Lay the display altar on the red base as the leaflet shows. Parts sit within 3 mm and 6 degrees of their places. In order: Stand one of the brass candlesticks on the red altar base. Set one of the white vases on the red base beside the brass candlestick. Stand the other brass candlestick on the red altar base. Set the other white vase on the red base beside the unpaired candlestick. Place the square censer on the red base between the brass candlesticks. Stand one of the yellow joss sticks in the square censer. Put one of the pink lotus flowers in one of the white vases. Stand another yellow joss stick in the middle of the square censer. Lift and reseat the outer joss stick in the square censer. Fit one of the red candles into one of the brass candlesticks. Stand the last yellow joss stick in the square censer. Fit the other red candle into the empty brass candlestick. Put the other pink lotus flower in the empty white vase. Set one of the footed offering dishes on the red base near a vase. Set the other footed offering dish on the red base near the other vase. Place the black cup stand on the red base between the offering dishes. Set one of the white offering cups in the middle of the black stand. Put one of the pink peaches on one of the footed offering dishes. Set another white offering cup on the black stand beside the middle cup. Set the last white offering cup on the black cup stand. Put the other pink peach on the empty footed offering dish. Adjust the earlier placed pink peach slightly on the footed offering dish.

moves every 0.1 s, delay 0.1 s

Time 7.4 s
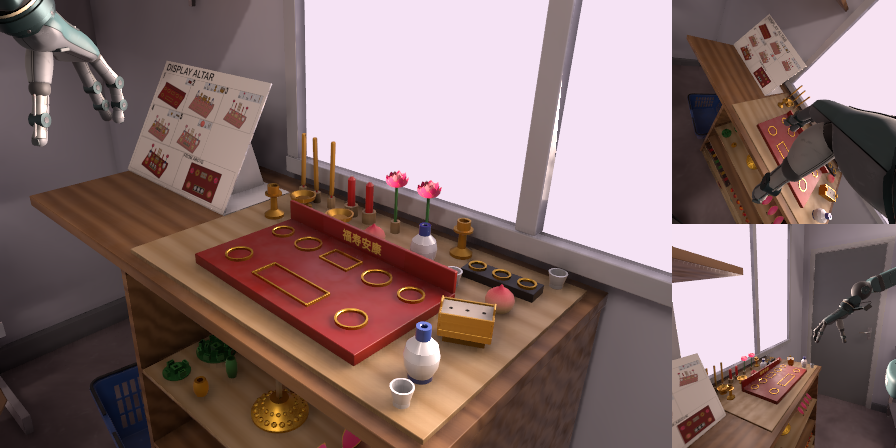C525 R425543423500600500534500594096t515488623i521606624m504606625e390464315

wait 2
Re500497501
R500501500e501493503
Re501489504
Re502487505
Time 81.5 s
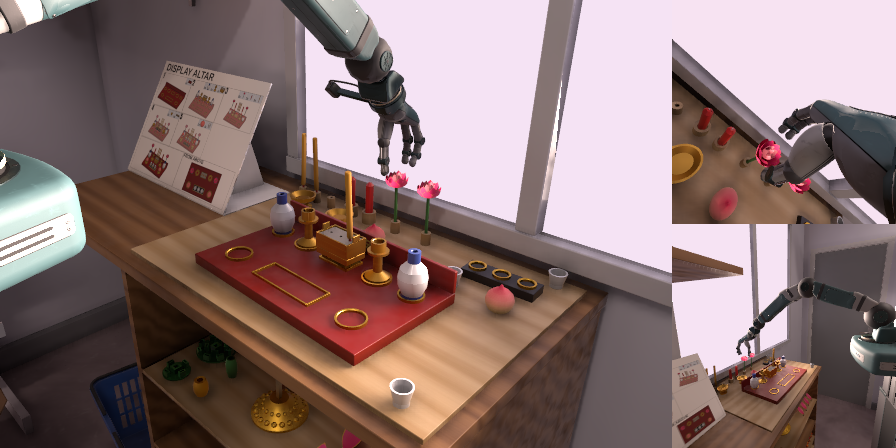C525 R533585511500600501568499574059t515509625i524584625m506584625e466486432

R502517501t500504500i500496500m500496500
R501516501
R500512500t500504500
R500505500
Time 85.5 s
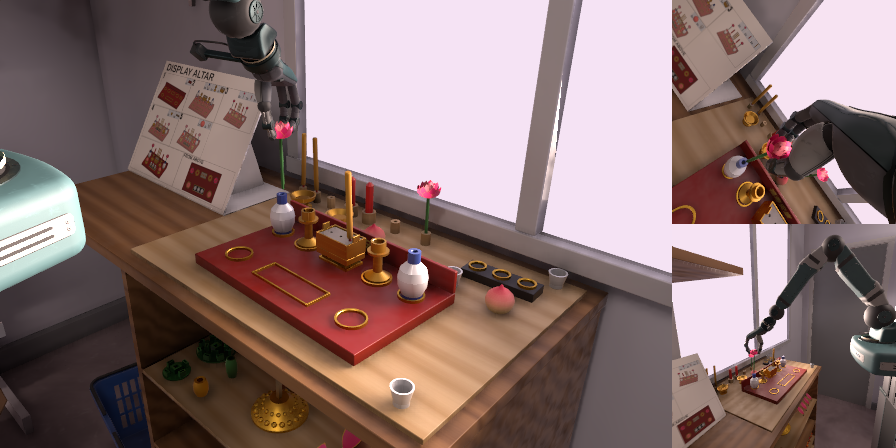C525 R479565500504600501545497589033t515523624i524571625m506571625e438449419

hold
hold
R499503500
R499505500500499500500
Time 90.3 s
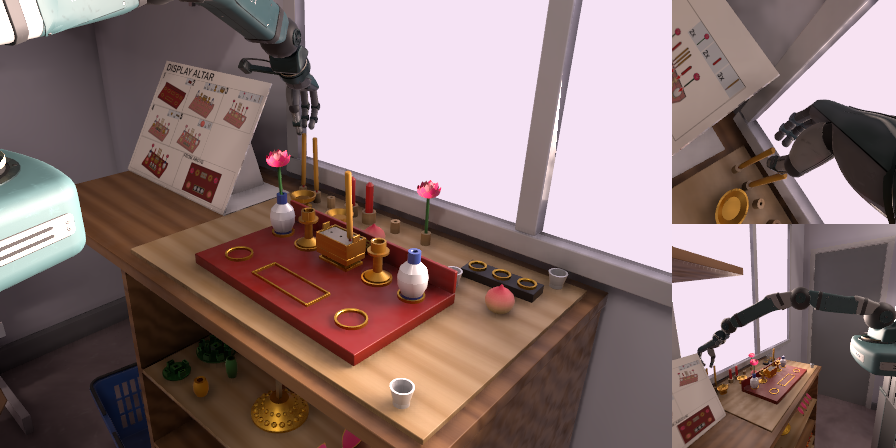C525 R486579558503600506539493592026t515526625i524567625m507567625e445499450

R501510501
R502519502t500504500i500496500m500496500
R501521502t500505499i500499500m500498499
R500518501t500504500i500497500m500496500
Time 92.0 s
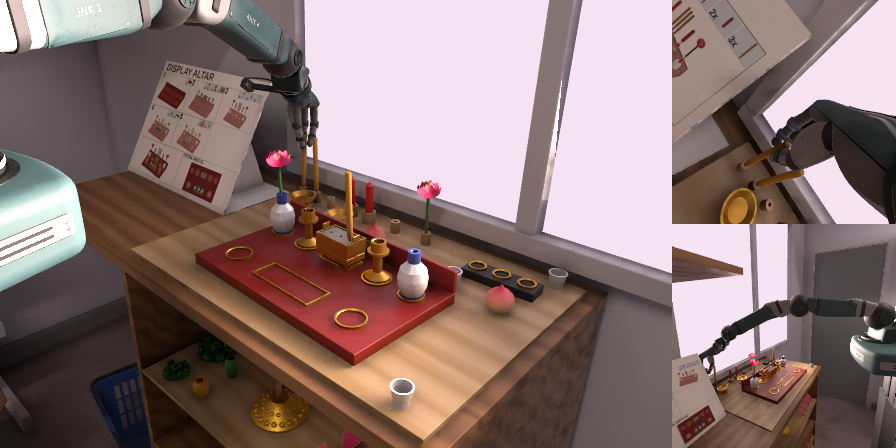C525 R487589559503600506539493592003t515537624i524556625m507554625e446507452

R500482500
R500480500
R500483500
R500490499
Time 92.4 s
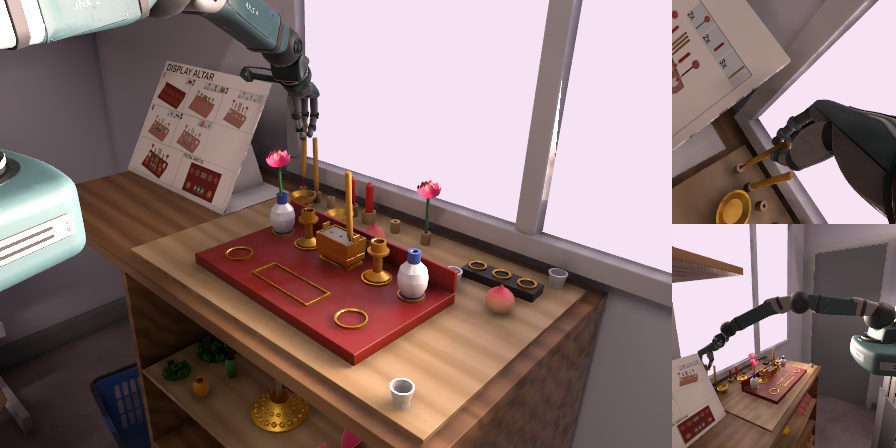C525 R487582559503600506539493592003t515537624i524556625m507554625e445501451

hold
R500500500
hold
R500499499
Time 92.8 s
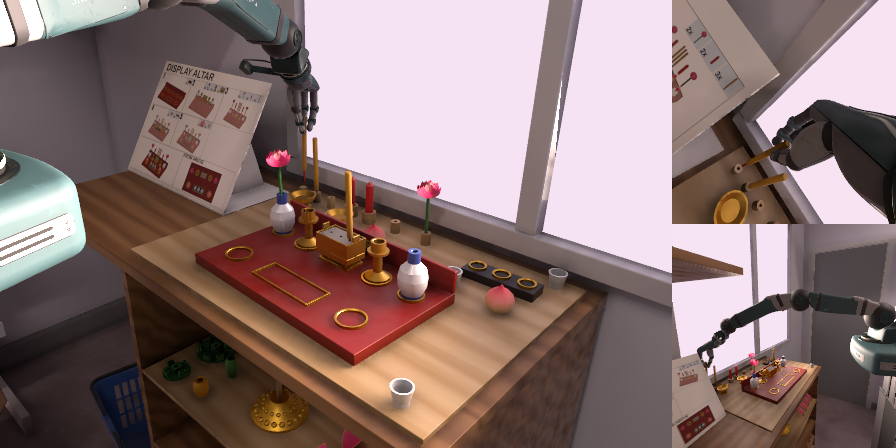C525 R487580559503600506539493592003t515537624i524556625m507554625e445501451

R499495490
R498490479
R497487464500501500500
R496487452500502500500
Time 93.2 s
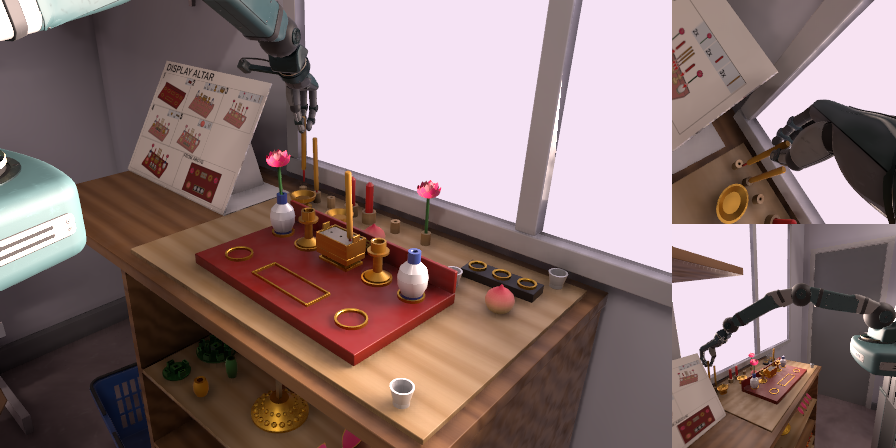C525 R486577553503600506539493592003t515537624i524556625m507554625e445486447

R497487447499502500500
R500488446498503500500
R504489446498503500500
R507490446498504500500
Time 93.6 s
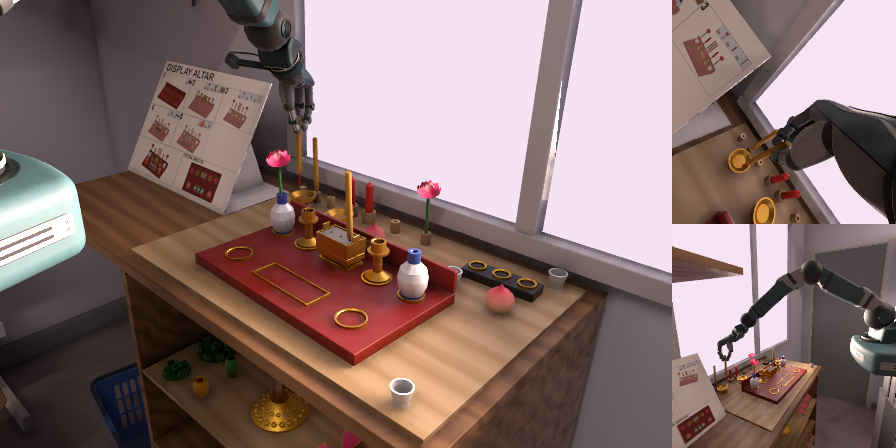C525 R485572530504600506543493590003t515537624i524556625m507554625e443466435

R510490447498505500500
R513491447498505499500
R516492448498506499500
R519492448498507500500
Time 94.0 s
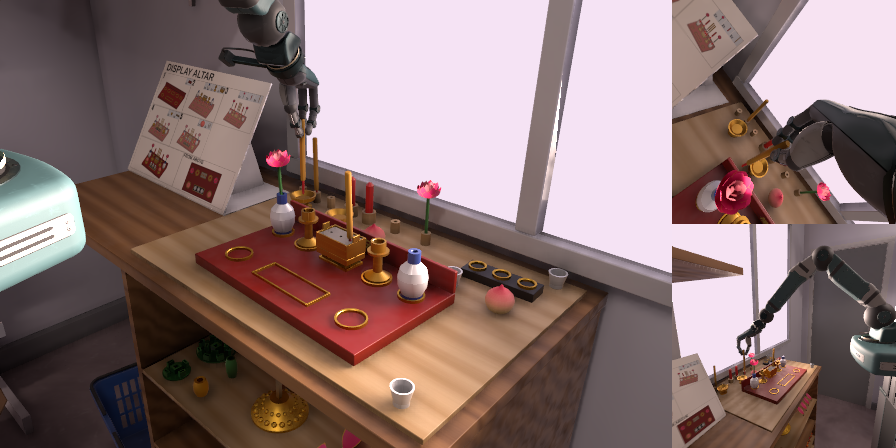C525 R489568506505600504549494587003t515537624i524556625m507554625e443454422

R522493449498508500500
R525495450499509500500
R527499452499509500500
R527504456498509500500
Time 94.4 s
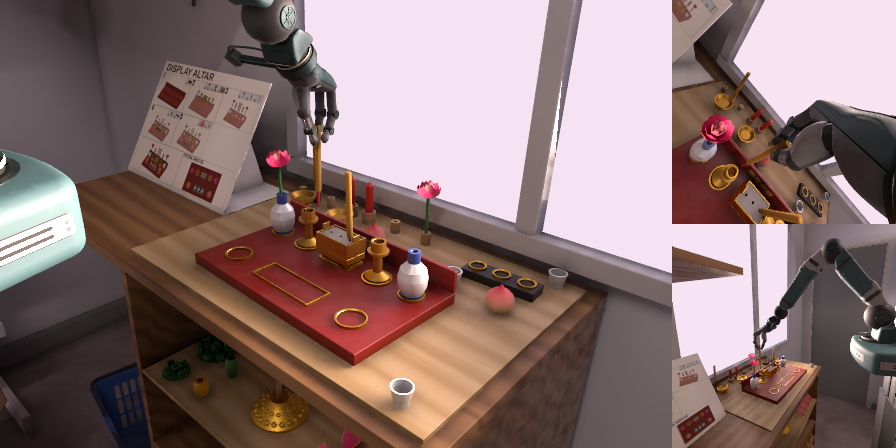C525 R498565484506600502560495580003t515537624i524556625m507554625e445448412

R520509469499506500500
R512513483499503500500
R506510493
R503503498500501500500
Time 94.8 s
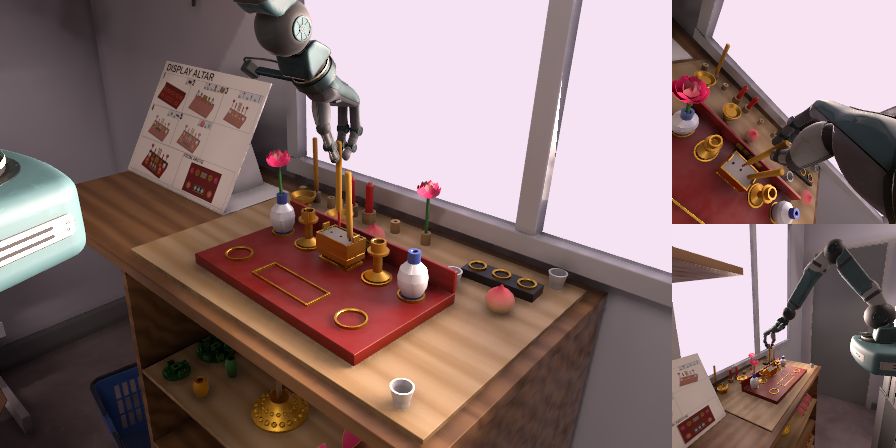C525 R505569473506600500566496575003t515537624i524556625m507554625e448449410

hold
hold
hold
hold
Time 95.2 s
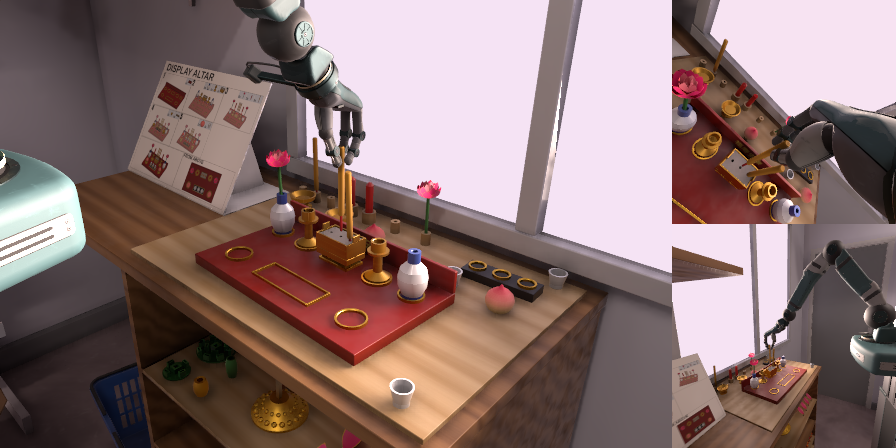C525 R506570473506600500566496575003t515537624i524556625m507554625e449448410

hold
R499501498
R499503498
R500503499
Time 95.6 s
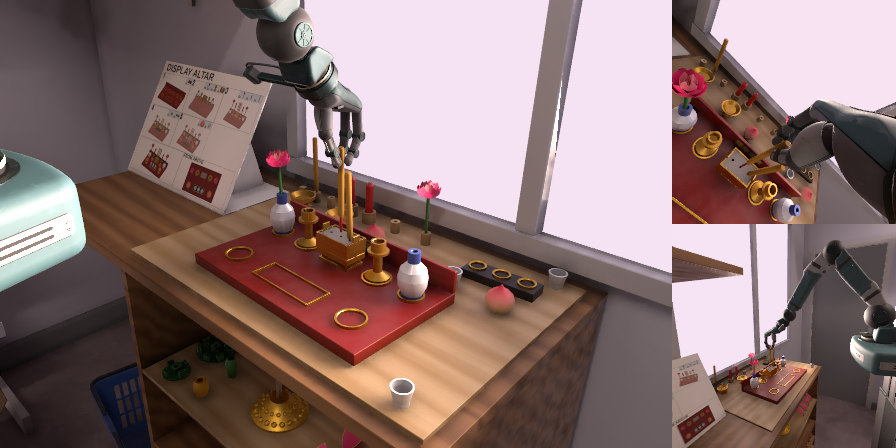C525 R506570472506600500566496575003t515537624i524556625m507554625e449449410

R500503500
R500505500
R500506500
R500505500
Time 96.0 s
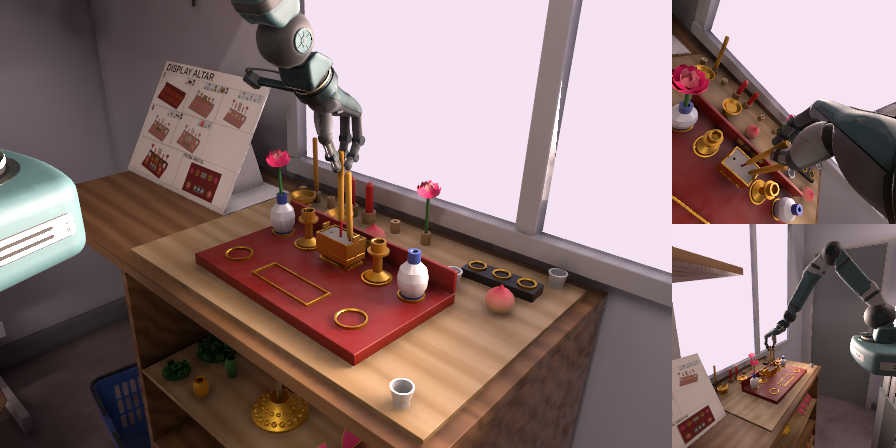C525 R506572472506600500566496575003t515537624i524556625m507554625e450450411

R500504500
hold
hold
hold
R500503500
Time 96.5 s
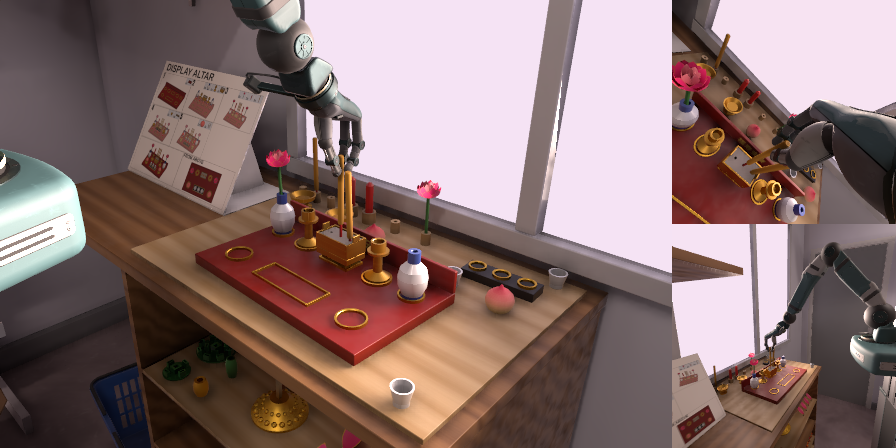C525 R506573472506600500566496575003t515537624i524556625m507554625e450450412

R500506499
R500508498
R499508496
R499507497
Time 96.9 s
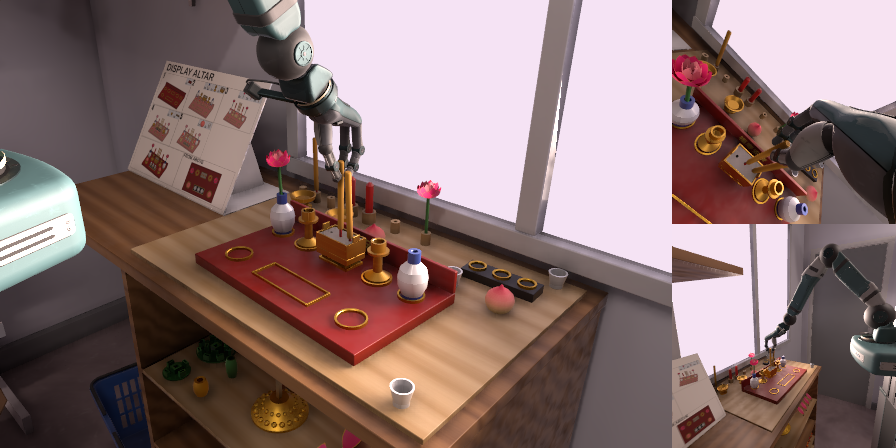C525 R505576471506600500566496575003t515537624i524556625m507554625e451452413

R500505499
hold
R500501500500500500500
R500500500
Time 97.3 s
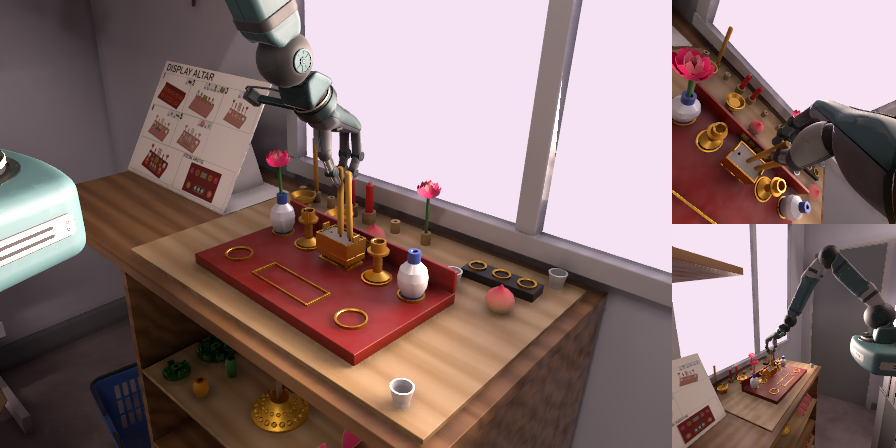C525 R505578471506600500566496575003t515537624i524556625m507554625e452452413

hold
Rt500502499
Rt500501500i500499500
Rt500499500i500501500m500501500
Rt500497500i500503500m500504500
Rt500495500i500505500m500506500
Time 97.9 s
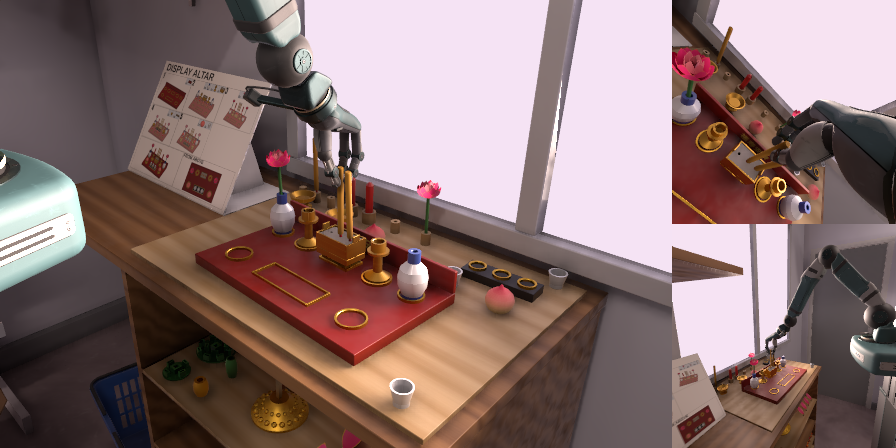C525 R505578471506600500566496575005t515536624i524557626m507555625e452452413

Rt500493500i500507500m500508500
Rt500495500
Rm500504501
hold
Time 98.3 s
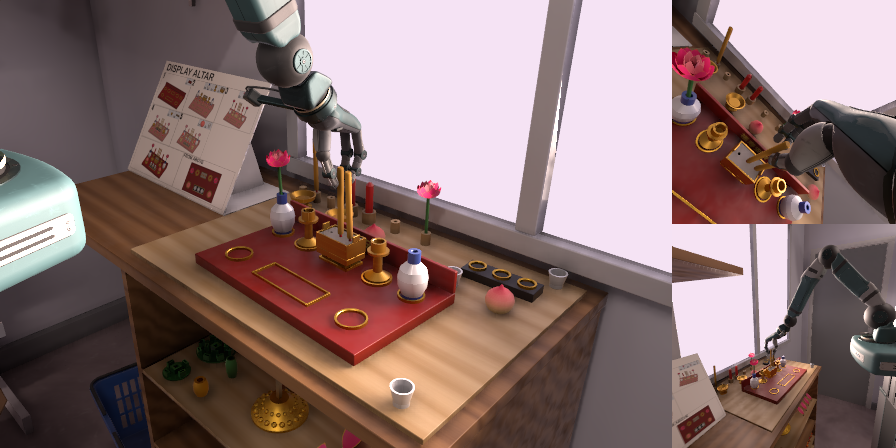C525 R505578471506600500566496575019t515530624i524564626m507563625e452452413

hold
R500498500
R500488500
R501477498500501500500t500497500i500503500m500503500
R505471493500504503500
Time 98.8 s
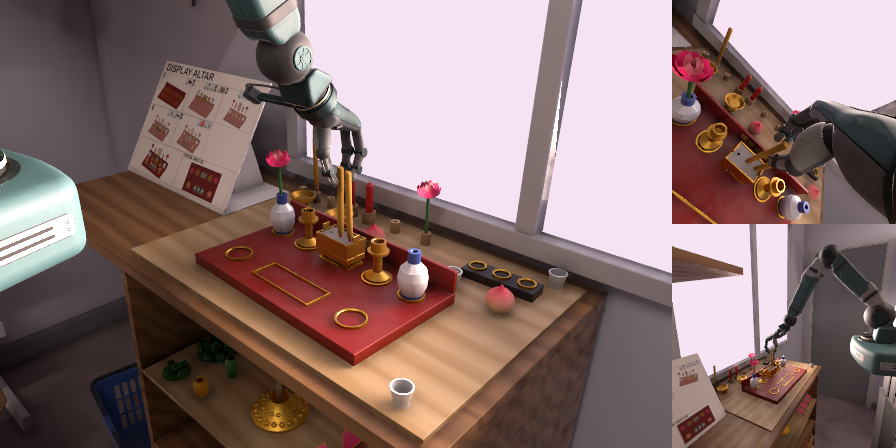C525 R506574471506600500566496575020t515529624i524565626m507564626e450449411

R508472488500507505500i500502500
R509489488500507504500
R507506491500505502500
R503509496
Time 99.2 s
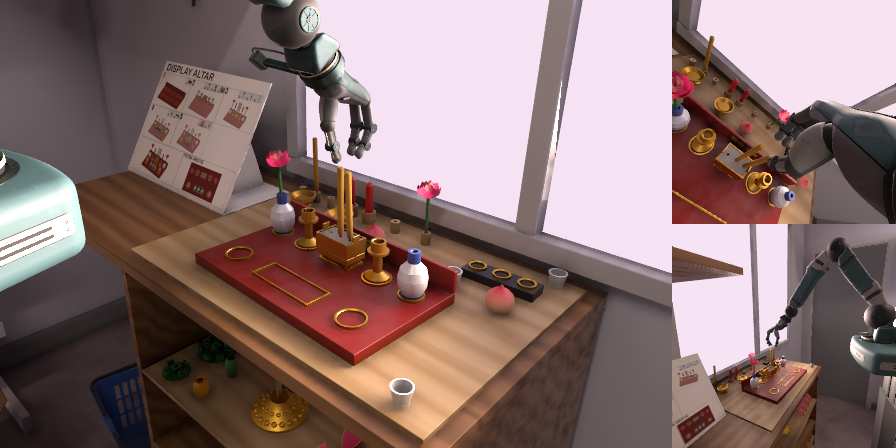C525 R508567467501600500573499568026t515527624i524567626m507567626e449447407

hold
R500500499500500500500
hold
R501502500
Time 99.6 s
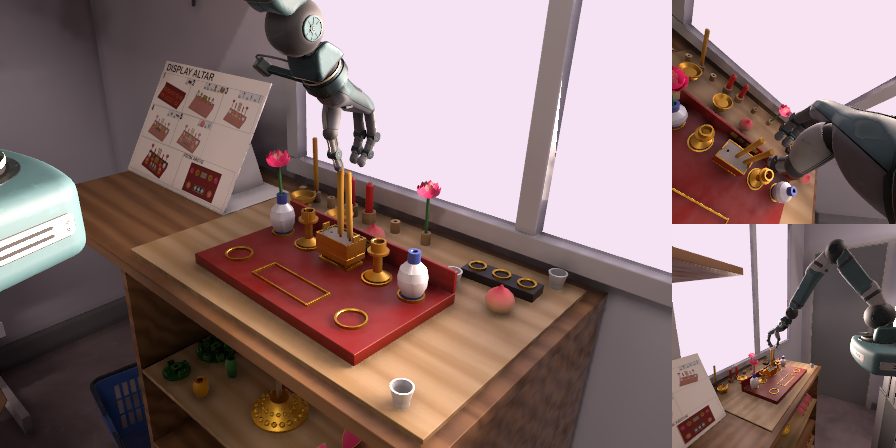C525 R508568466500600500574500568026t515527624i524567626m507567626e449447407

R501510501
R501518501
R501521500
R501519500
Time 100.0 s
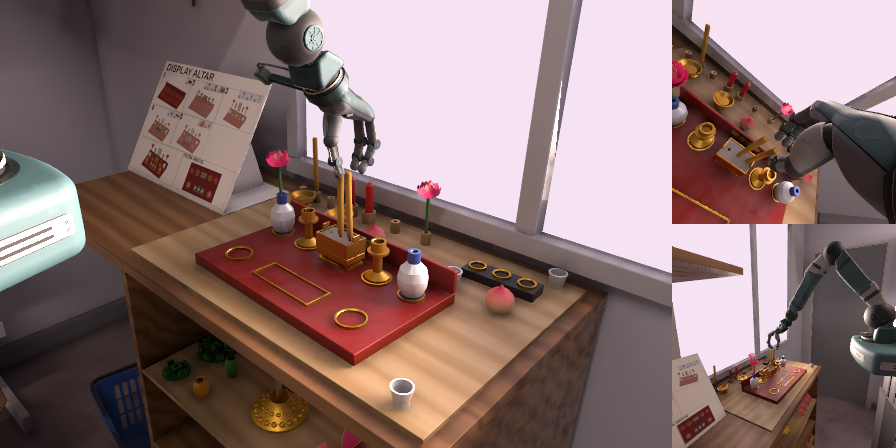C525 R509574466500600500574500568026t515527624i524567626m507567626e452450410

R502511502
R503504503
R504500504
R504500504
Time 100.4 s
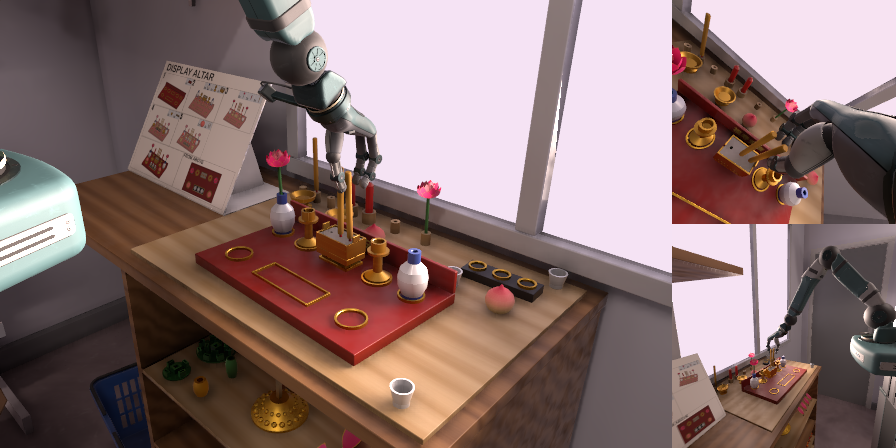C525 R510578467500600500574500568026t515527624i524567626m507567626e454453412

hold
Rt500504500i500495500m500496500
R497499497t501504499i500498499m500498499
R495499495t500504500i500495500m500495500
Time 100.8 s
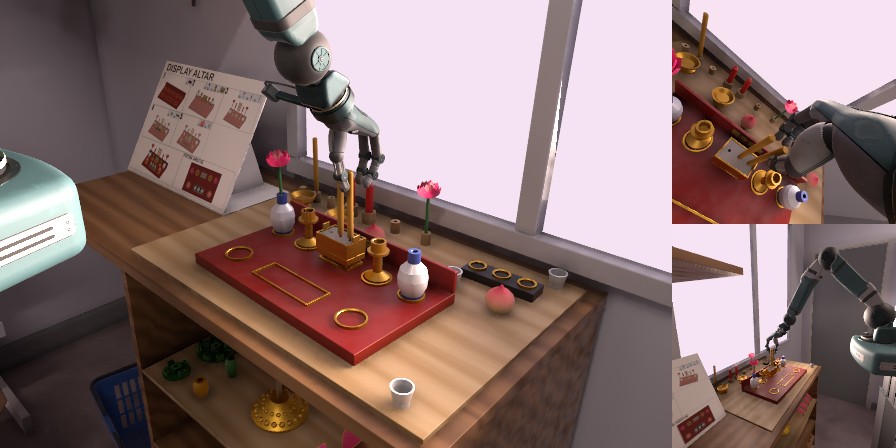C525 R511578468500600500574500568022t515528624i524565626m507565626e454453412

Rt500504500i500495500m500495500
R499500499
Rt500503500i500494500m500495500
Rt500503500i500495500m500495500
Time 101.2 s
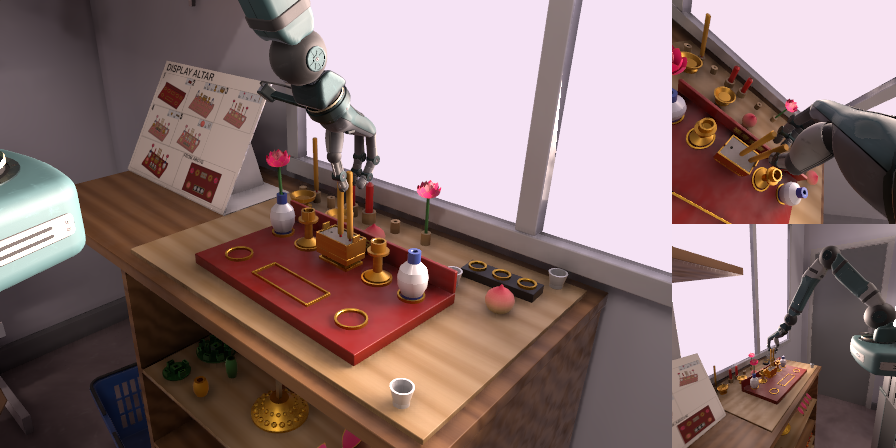C525 R510578467500600500574500568012t515533624i524560625m507560625e454452411

Rt500503500i500494500m500495500
Rt500504501i500494500m500494500
Ri500495500m500494500
Rt500502499i499498499m500499499
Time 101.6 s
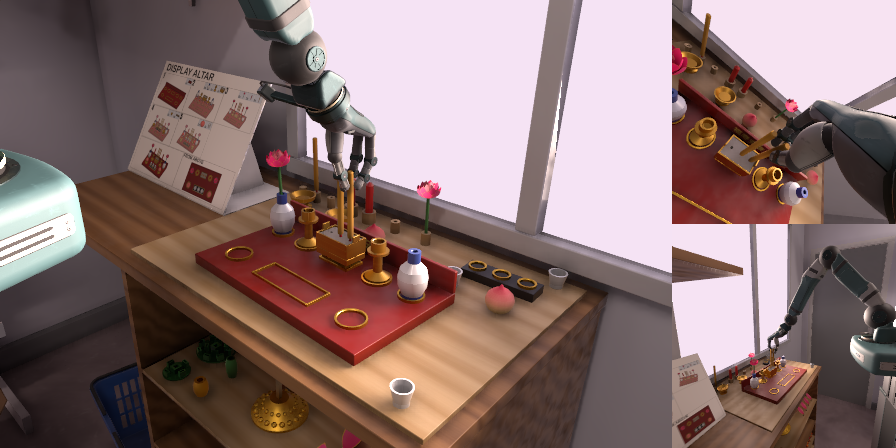C525 R509578467500600500574500568003t515535625i524553626m507554626e454452411

Rt500503498
R500499500i499500499
R500491500t501506499i500497500m500497500
R500483500t501505499i500496499
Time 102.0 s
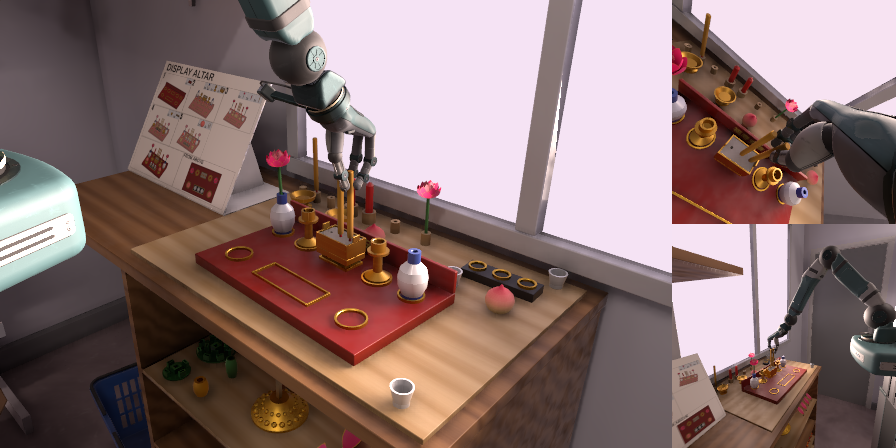C525 R509577467500600500574500568003t515536624i524554626m507554625e453451411

R500481499
R500483499
R500490500
hold
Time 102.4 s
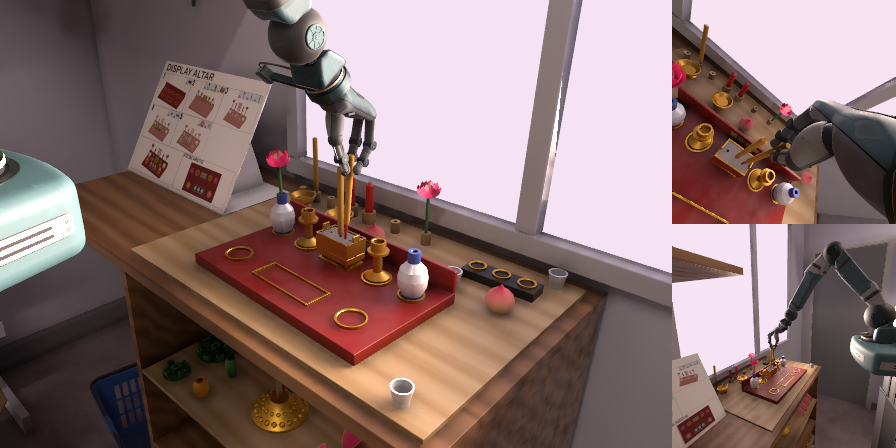C525 R509569467500600500574500567002t515536624i525552626m507553626e450448407

hold
R501495501499499500500
R501490503498498500500
R501494504497496499500
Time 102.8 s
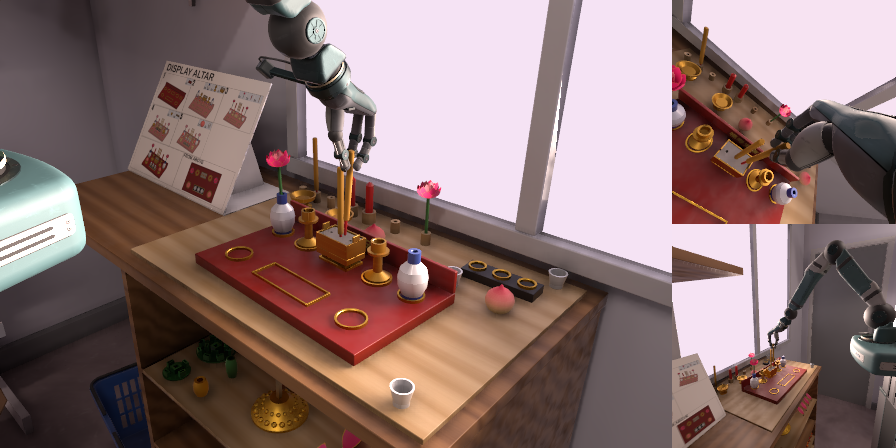C525 R510568467500600499573500568002t515536624i525552626m507553626e449447407

R502500505497494498500
R503506505497495498500
R501509503
R500506501
